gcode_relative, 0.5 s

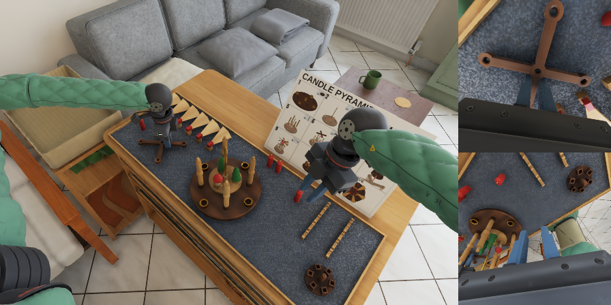R 633 -103 979, -25 15 -95, -49 -87 -1, 24. L 614 407 792, 0 0 -100, 81 59 0, 13. Camera 244 -160 1566, 48 38 -79, 63 -77 2

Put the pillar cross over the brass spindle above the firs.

T1 G91 G1 X-5.9 Y-10.3 Z7.0 A-0.5 B-1.0 C-0.3 S24.2
T2 G91 G1 X4.0 Y-59.9 Z92.4 A-0.2 B-0.1 C29.1 S0.3
